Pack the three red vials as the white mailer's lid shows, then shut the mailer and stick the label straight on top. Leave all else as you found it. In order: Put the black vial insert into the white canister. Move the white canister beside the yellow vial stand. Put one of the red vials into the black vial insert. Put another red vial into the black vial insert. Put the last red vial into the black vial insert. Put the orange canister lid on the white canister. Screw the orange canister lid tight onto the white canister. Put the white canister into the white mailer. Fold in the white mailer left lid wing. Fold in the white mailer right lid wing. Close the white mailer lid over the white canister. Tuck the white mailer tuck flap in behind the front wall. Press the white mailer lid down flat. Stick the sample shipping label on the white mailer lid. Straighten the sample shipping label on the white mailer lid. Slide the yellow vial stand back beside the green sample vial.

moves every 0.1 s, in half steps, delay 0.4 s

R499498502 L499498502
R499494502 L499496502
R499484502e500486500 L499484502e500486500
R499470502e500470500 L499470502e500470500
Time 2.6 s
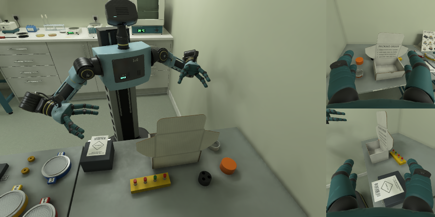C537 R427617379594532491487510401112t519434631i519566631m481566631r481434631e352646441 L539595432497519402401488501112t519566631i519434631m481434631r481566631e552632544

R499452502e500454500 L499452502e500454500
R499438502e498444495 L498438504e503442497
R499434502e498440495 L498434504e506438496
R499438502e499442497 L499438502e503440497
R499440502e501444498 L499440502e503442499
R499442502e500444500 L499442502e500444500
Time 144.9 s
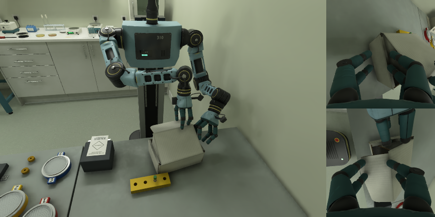C537 R527631397505596473519473406044t518460631i519521628m481544631r481461631e450589427 L549647387460570441415447495036t518526631i519474631m481474631r481523631e566629492

Ri500541496
R502506488i500539494 Lt500504501r500486497
Ri500537494
Ri500538493 Lt500505501r500485497
Lr500484496
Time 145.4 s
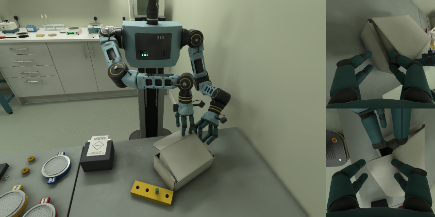C537 R528636391505597476519475405055t518460631i519532631m481540631r481461631e453589428 L550647386460570440416447494034t518524630i519474631m481474631r481529632e566629492

Ri500539493
Ri500539492 Lt500506501r500483496
Ri500540492 Lt500506502r500482496
Lt500507502
Lr500481495
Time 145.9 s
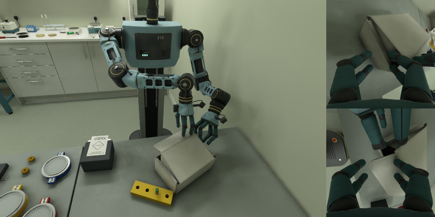C537 R528636391505597476520475405059t518460631i519535631m481540631r481461631e453589428 L550647386461570440416447494034t519524631i519474631m481474631r481529632e565629492

Ri500490502 L498512504502504496500r500480495
Ri500472506m500502501 Lt501506501r500479495
Ri500471505m500503501
Ri500481502 Lr500478494
Lr500477494
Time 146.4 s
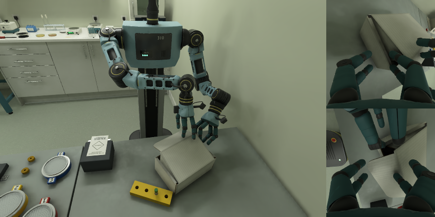C537 R529637390505597476519475405094t518460631i519570626m481538630r481461631e454589428 L550648386460570440416446494036t518525631i519474631m481474631r481530632e566629493

Ri500494500m500504500 Lt500507500r500476493
Ri500494500
R498500502i500494500m500505500 Lr500475493
R496498506i500494500m500505501
R494496512m500505501 Lr500474492
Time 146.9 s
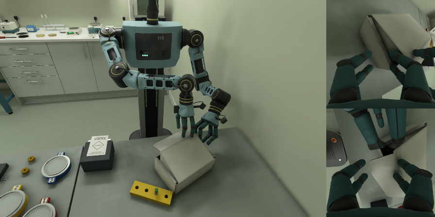C537 R528637390504597476519475405067t518460631i519544631m481537631r481461631e454589428 L550648386460570441416446494036t519525632i519474631m481474631r481530632e566629493

R490490520500498500500i500494500 Lt500502501i500502500m500502500r500485497
R484484528e474500490 L500510504t500495499i500508498m500508498r500487497
R478474532498496498500m500499499 L500504504t500489497i500515496m500515496r500483495
R472472532494494498500i500499500m500498499 L500496504t500499500i500498501m500498501r500496500
R466478526484488494500i500502500m500497499 L502486504r500495500
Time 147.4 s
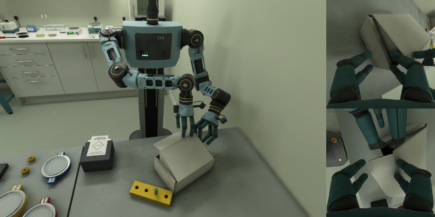C537 R528636390505597476519475405064t518460631i519541631m481541632r481461631e453589428 L550648386459570441416446494037t518527631i519474631m481474631r481530632e566629493

R460488520474482490500t500509500i500495500m500493500r500508500 L504476504i500491502
R456496514468478486500t500512500m500488500r500511500 L510468504r500495500
R454502512464474484500t500507500m500489500r500506500 L514464506m500498500r500498500
R454506510462474482500t500505500i500495500m500495500r500505500 L514468504r500500499
R454508510462472482500t500501500i500498500 L512476504r500501500
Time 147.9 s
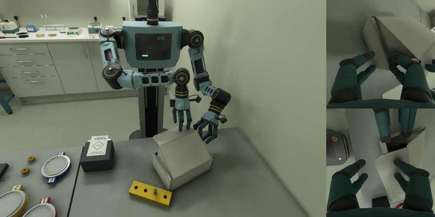C537 R524632396507596472521471407060t518460631i519536631m481541631r481461631e446590425 L550647387460571442415447494030t518524631i519478631m481479630r481528631e566629493

R456508508462472482500t500509499i500487498m500489498r500513498 L508486502
R456508508462472482500t500502500i500498500m500497500r500502500
R456510508460474482500t500499500m500499500
R458512506460476482500
R468518504460480480500t500498500
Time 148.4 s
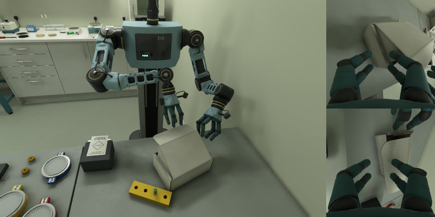C537 R516632397524584452532446422043t518471631i519530631m481530631r481470631e427594425 L553641387461571442415448495036t518526631i519474631m481474631r481525631e568628491

R478528502460486478500e440524536
R490536498458492474500
R498544496458496472500
R504546496458498470500
R504546496460500470500
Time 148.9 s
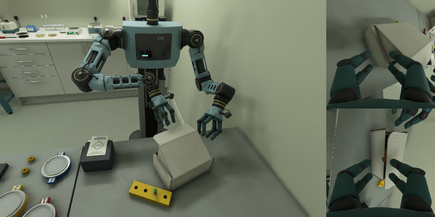C537 R508634398543564437535423447039t518472631i519528631m481527631r481472631e408597430 L553640387460571442415448495036t518526631i519474631m481474631r481526631e568628491

R504538498466500474500
R502528500476500482500
R502516500486498490500
hold
hold
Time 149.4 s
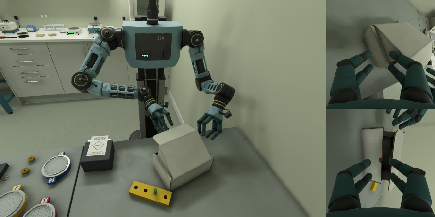C537 R508641396555534424520406472040t518472631i519528631m481528631r481472631e402607439 L553640387460571442415448495036t518526631i519474631m481474631r481526631e568628491

hold
hold
R502492502498504498500
R508482504498510498500
R516468506496514498500e530508494
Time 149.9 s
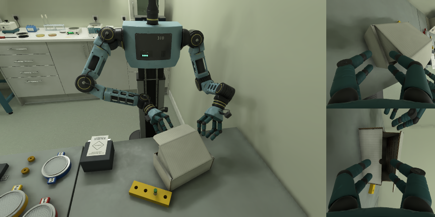C537 R508645396558521421513402483040t518472631i519528631m481528631r481472631e403611443 L553640387461571442415448495036t518526631i519474631m481474631r481526631e568628491

R522458504496518498500
R526460496494516498500
R526468486496512498500
R524478476
R520484470
R516486470
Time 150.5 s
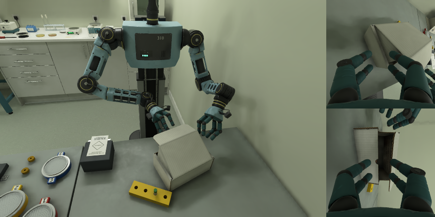C537 R510641396553519418511402484040t518472631i519528631m481528631r481472631e407612442 L553640387461571442415448495036t518526631i519474631m481474631r481526631e568628491

R514490478
R508494486
hold
hold
Rt500505500i500495500m500495500r500505500
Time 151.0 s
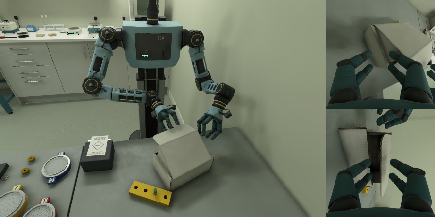C537 R515636391549518415509402485040t518472631i519528631m481528631r481472631e413613440 L553640387461571442415448495036t518526631i519474631m481474631r481526631e568628491

hold
Ri500495500r500505500
Rt500504500i500495500m500496500r500505500
Rt500504500i500495500m500496500r500505500
Rt500504500i500495500m500496500r500505500
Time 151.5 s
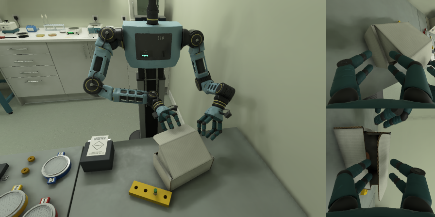C537 R516636389549518415509402485038t518473631i519528631m481527631r481473631e414613440 L553640387460571442415448495036t518526631i519474631m481474631r481526631e568628491

Rt500504500i500495500m500496500r500505500
Rt500504500i500495500m500496500r500505500
Rt500504500i500495500m500496500r500505500
Rt500504500i500495500m500496500r500505500
Rt500504500i500495500m500496500r500505500
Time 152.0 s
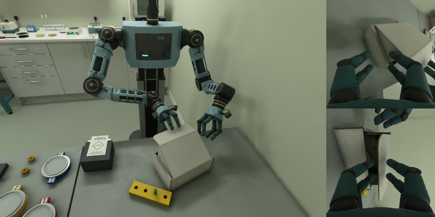C537 R516636389549518415509402485023t518480631i519520631m481520631r481481631e414613440 L553640387460571442415448495036t518526631i519474631m481474631r481526631e568628491

Rt500504500i500495500m500496500r500505500
Rt500504500i500495500m500496500r500505500
Rt500504500i500495500m500496500r500505500
Rt500504500i500501500m500496500r500505500
Rt500504500i500501500m500498500r500501500
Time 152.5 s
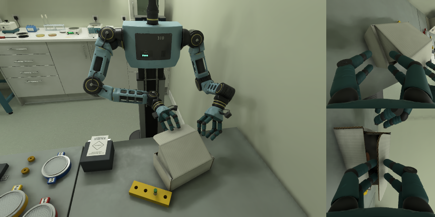C537 R516636390549518415509402485010t518486631i519513631m481515631r481487631e414613440 L553640387460571442415448495036t518526631i519474631m481474631r481526631e568628491

Rt500505500m500501500r500500499
Rt500504498i500491496m500493497r500508496
Rt500512493i500476488m500478489r500522488
Rt500520487i500465477m500466478r500533478
Rt500522486i500464474m500465475r500535474
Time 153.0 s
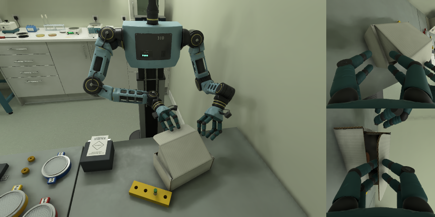C537 R516636390549518415509402485003t518492631i519511632m481511631r481492632e414613440 L553640387460571442415448495036t518526631i519474631m481474631r481526631e568628491

Ri500465475
Rm500467476
R498500502i500466476
R498500508
R496500514500502500500
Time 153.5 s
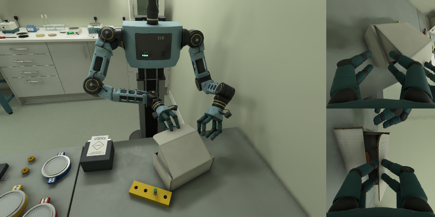C537 R516635390549517414509402485000t518494630i519508630m481507630r481494630e414613440 L553640387461571442415448495036t518526631i519474631m481474631r481526631e568628491

R494500528500506500500e504506506
R494498542500512500500e512514510
R496498556500518500500e526522518
R498500562500524500500
R500500564500528500500
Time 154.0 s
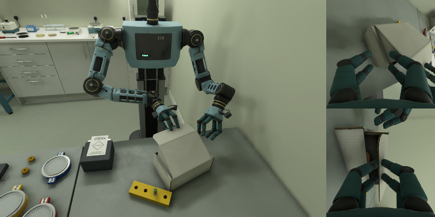C537 R516636391548517414509401485000t518494630i519508630m481508630r481495630e414613440 L553640387460571442415448495036t518526631i519474631m481474631r481526631e568628491

R502500564500530500500
R504498562500530500500
R502498558500528500500
R502498546500522500500
R500500534500516500500e534512516
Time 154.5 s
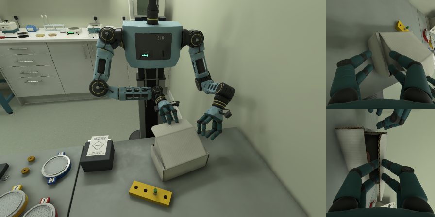C537 R515635401536517408506401484000t518495629i519508630m481508630r481495630e419618444 L553640387461571442415448495036t518526631i519474631m481474631r481526631e568628491

R500500520
hold
R498500504502502500500
hold
hold
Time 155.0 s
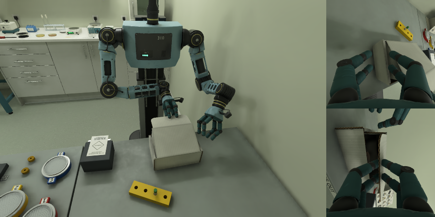C537 R516635411520517404504401484000t518495629i519508630m481508630r481495630e429623451 L553640387460571442415448495036t518526631i519474631m481474631r481526631e568628491

hold
R498498502 L494508496500498500500
L490518490
L486526490500496500500
L486528492
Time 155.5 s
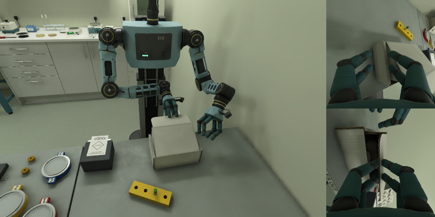C537 R516636412519517403503402483000t518495629i519508630m481508630r481495630e430623451 L553640387460571442415448495036t518526631i519474631m481474631r481526631e568628491

L488528498
L492526500
L494522502
L496518502
R500492498500500500500 L496518502
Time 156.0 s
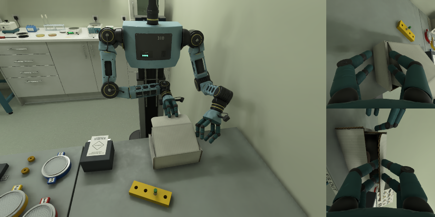C537 R516635412519517403504402483000t518495629i519508630m481508630r481495630e430623451 L552645385461571441415448493036t518526631i519474631m481474631r481526631e567629491

R500484492500498500500
R502472484 Lr500496500
R504464478 Lr500495500
R506460472500498500500 Lr500494500
R506462468 Lr500493500
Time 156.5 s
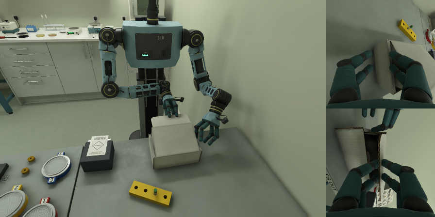C537 R516635412519517403504402483000t518495629i519508630m481508630r481495630e430623451 L551648385461570440415447493036t518526631i519474631m481474631r481529631e566629492

R506468470
R506474474 Lr500492500
Lr500492500
R502492492 Lr500491500
Lr500491500
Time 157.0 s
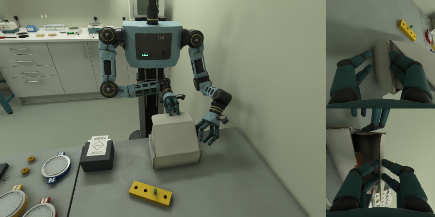C537 R517628407520517404504401483000t518495629i519508630m481508630r481495630e430622448 L551648385461570440416447493036t518526631i519474631m481474631r481529631e566629492

Lr500491500
Lr500490500
Lr500490499
Rt500510495i500481490m500481490r500519489
Rt500499500i500500499m500499500r500499500 Lr500489499
Rt500498500i500502500m500502500r500498500
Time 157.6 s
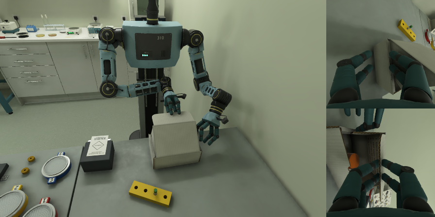C537 R517625405520517404504401483000t518495629i519508630m481508630r481495630e431621447 L551647385460570440416446493036t518526631i519474631m481474631r481528631e566629491

Rt500496500i500504500m500504500r500496500
Rt500489500i500510500m500510500r500488500 Lr500489498
Rt500482501i500518500m500518500r500481500 Lr500488498
Rt500486501i500513500m500514500r500485500
Ri500507500m500507500r500491500 Lr500487498
hold
Lr500487498
R498500504t500496500i500503500m500503500r500497500
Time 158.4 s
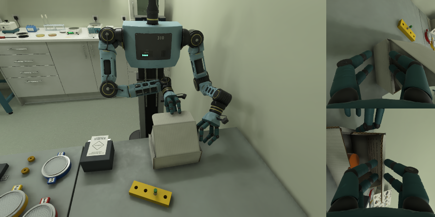C537 R517625404520517404504402483019t518483630i519518631m481518631r481484631e431621447 L551647385460570441416446493036t518526631i519474631m481474631r481528631e566629492

R496498514502500500500 Lr500486498
R492498528504502500500e502502504
R490494544506502502500
R490484548516502504500t500491500i500510500m500510500r500490500 Lr500485498
R492466540530502508500
R494446522546502510500
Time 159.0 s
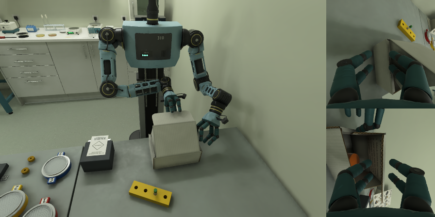C537 R517625405521517404504402483038t518473631i519527631m481527631r481474631e430621447 L551647385460570441416446493036t518526631i519474631m481474631r481528631e566629491

R500430504558502512500 Lr500485497
R510430486566500514500e578480492
R522444470570500514500e594468487
R534462454572500514500 Lr500485497
R544476442572500514500
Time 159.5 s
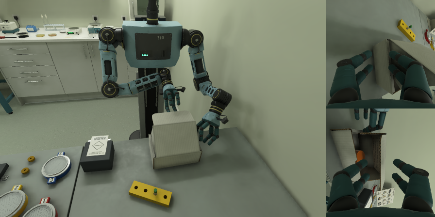C537 R515621413518532407507405469055t518464631i519536631m481536631r481465631e433622449 L551647385460570440416446493036t518526631i519474631m481474631r481527631e566629491

R546490434572500514500e590426466
R540502428572498514500e566404442
R530508432564500512500e540400434
R518510442552500508500e522412444
R508508460534500506500e512438464
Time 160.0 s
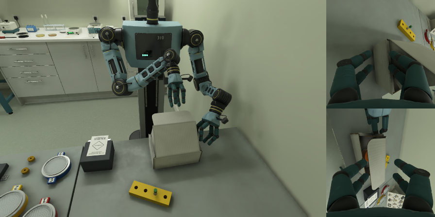C537 R520611407513573433515432428058t518463631i519537631m481537631r481463631e451615447 L551647385460570440416446493036t518526631i519474631m481474631r481526631e566629492

R502506478518500502500e504466480
hold
R498502496 Lr500484497
hold
hold
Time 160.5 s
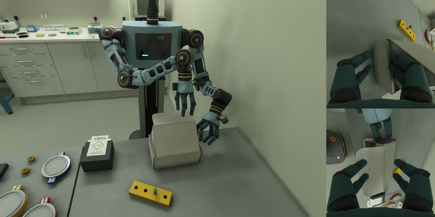C537 R526613396505595470519470407058t518463631i519537631m481537631r481463631e461598436 L551647385460570441416446493036t518526631i519474631m481474631r481527631e566629492

hold
hold
R498500498
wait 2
R498508498502500500500 Lr500484496
R498516500504500500500e496498494
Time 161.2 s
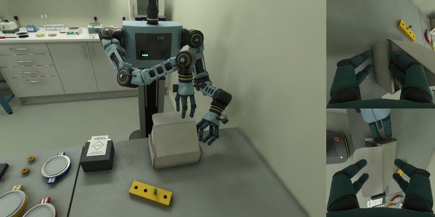C537 R526613394505596473519472406058t518463631i519537631m481537631r481463631e461596435 L551647385460570441416446493036t518526631i519474631m481474631r481526631e566629492

R498530500508502502500e490496492
R500538500508502502500e486494488
R500544498510502502500e486494488
R500546496e484496488 Lr500484497
R502548496504500500500e482498488
R502546496498500500500e480498488
R504540494496500498500e482500490
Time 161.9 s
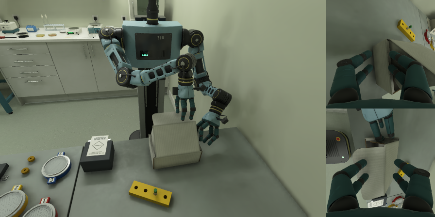C537 R526617394504597476519475405058t518463631i519537631m481537631r481463631e460596434 L551647385460570441416446493036t518526631i519474631m481474631r481526631e566629492

R504530496494500498500t500501501e484500492
R502520496
hold
hold
Rt501503500
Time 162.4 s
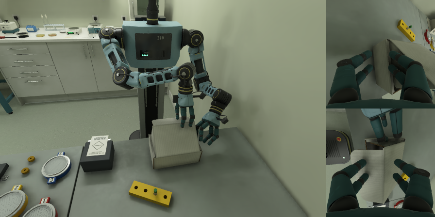C537 R527626394504597477519477405059t518462631i519537631m481537631r481463631e456595432 L551647385460570440416446493036t518526631i519474631m481474631r481526631e566629492

Rr500500501 Lr500483497
hold
R502502498t500503500r500501501
R506504494t500503500
R510508488502498500500
R512510482
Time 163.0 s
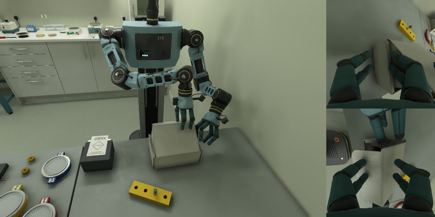C537 R527629393504597476519476405059t519462631i519537631m481537631r481462631e455595431 L551647385460570440416446493036t518526631i519474631m481474631r481526631e566629491

R510512478504500500500t500503500
R508516476504500500500
R506518478504500500500r500503499
R504520482
R504516486t500504499 Lr500484497
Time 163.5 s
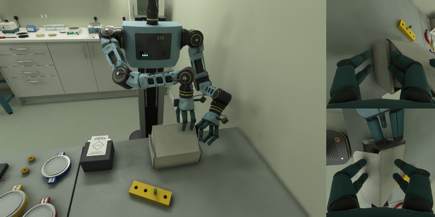C537 R528630392504597477520477405058t519462631i519537631m481537631r481462632e457594432 L551647385460570440416446493036t518526631i519474631m481474631r481526631e566629491

hold
Rr500503500
hold
hold
R500508500t500502500 Lr500484496
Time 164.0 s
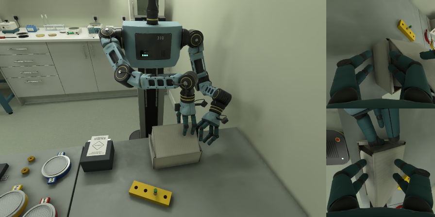C537 R529633389504598480520479404058t519463631i519537631m481537631r481462631e459592432 L551647385460570440416446493036t518526631i519474631m481474631r481526631e566629491

R500514500r500503500
R500522504
R498528506496502500500
R498530510494502500500
R498530512490502498500t500502501
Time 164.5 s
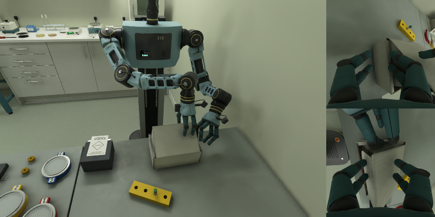C537 R529633389504598480520479404057t519464631i519537631m481537631r481463631e459592432 L551647385460570440416446493036t518526631i519474631m481474631r481526631e566629491

R498526512490500498500 Lr500485497
R498522512490500498500
hold
Rt500501500
hold
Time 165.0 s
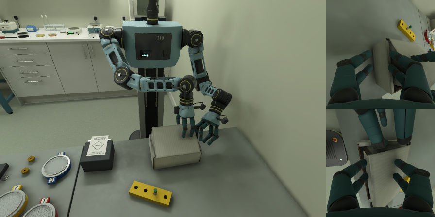C537 R529638390504597476519476405057t518463631i519537631m481537631r481463631e457596433 L551647385460570440416446493036t518526631i519474631m481474631r481526631e566629491

Rr500501501
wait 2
R498504506494500498500t500498499i500502500m500503500r500498500
R496508512490500498500t500494500i500505501m500505501r500495500
R494516522488500496500t500494500r500494500
R492522526t500494500i500505500m500505500r500494499
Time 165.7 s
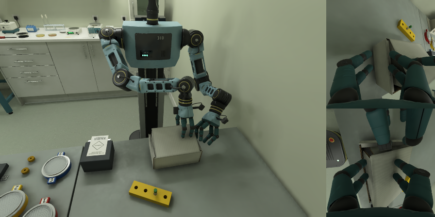C537 R529640392505596473519473406058t518463631i519537631m481537631r481463632e455599434 L551647385460570440416446493036t518526631i519474631m481474631r481526631e566629491

R492530528494500498500t500496500i500505500m500505500r500495500
R494538524494500500500t500496500i500505500m500505500r500495500 Lr500485496
R494542520492500500500i500504500
R496544516492500498500m500502500
R496538512494500498500
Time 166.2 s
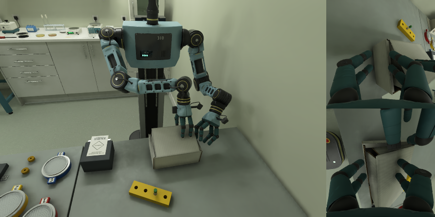C537 R528642395507594467519467408072t518456631i519545631m481545631r481457631e452602434 L551647385460570441416446493036t518526631i519474631m481474631r481526631e566629491

R496532508496500498500i500498500m500498500
R498520506i500496500m500496500
Lr500484497
Ri500494501m500494501
Ri500493501m500493501
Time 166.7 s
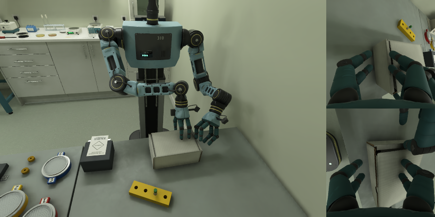C537 R527650398508592462519461410082t518453631i519552631m481552631r481453632e449607437 L551647385460570440416446493036t518526631i519474631m481474631r481526631e566629491

Ri500492501m500492501
Ri500492501m500491501
R498500502i500491501m500491501 L500506502
R498490504i500490501m500490501 L498492502
R498476506m500490501 L498474502
R498460512i500492501 L500456502r500485497
R488458514498500500500i500497500m500497500 L496450500502502500500
R470472512494502500500i500503500m500503500e472498490 L488458494508504506500r500505501
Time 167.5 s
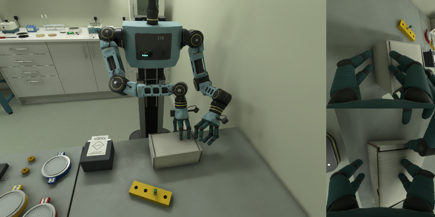C537 R527651398508592461518460410081t518453631i519550631m481550631r481453632e449608437 L551647385460570441416446493036t518526631i519474631m481474631r481526631e566629491

R436492506486504498500i500505500m500505500 L472468484520508514500r500512502
R400508503476504498500 L456472472534514522500r500513503
R368516501466506496500 L446470462546518530500t500489500i500511500m500511500r500498502
R348516501458506494500 L438464456552520532500r500497501
R340516501454506492500t500511500i500490500m500489500r500510500e326512529 L444464462550518530500t500495500i500505500m500505500r500495500
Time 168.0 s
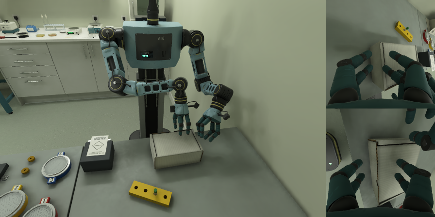C537 R526645400508591460518460410072t518453631i519542632m481542631r481453632e447608436 L551640385460571442416447493036t518526631i519474631m481474631r481512629e567628489

R336516499450504490500t500512500e322496541 L454470472540514522500t500499500i500502500m500502500
R336516497450504490500t500511500i500490500m500489500r500511500e324480551 L470480484526508514500t500494498i500508497m500508497r500490497
R336516497452502492500t500512499i500489499m500489499r500511499e332464563 L484490494t500497500i500503500m500503500r500497500
R336514497458502492500t500512500i500489500m500488500r500511500e342448571 Lt500493497i500510496m500511496r500490496
R336512497462500494500t500512500i500488500m500488500r500512500e356434575 L498498502t500502501i500499501m500498501r500502501
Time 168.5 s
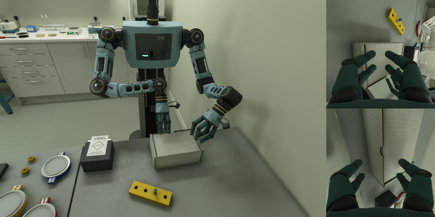C537 R501647399509580440513439422073t518455631i519545632m481545632r481455632e420613438 L540635378441575470426435484018t518517631i519482631m481483631r481518631e565619467

R336510499468500496500t500507500i500488500m500489500r500512500e370422577 Lt500502501
R338506503474500498500t500505500i500494500m500494500r500506500e388410577
R340502507480502500500t500503500i500494500m500495500r500506500e404402573
R346498511486502500500t500507498i500490497m500490497r500510497
R366494511490504500500t500501499i500498499m500498499r500502499
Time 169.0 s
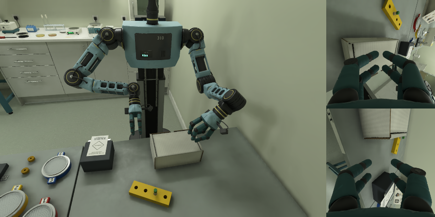C537 R468649398513556418507417445037t518475631i519528632m481527631r481471631e386605451 L536632376436574481429433478007t518512630i519489629m481490629r481511629e563614460

R396494511t500500501m500501500r500501500
R432496506t500498501r500498501
R464498504498502502500i500501501m500502501
hold
hold
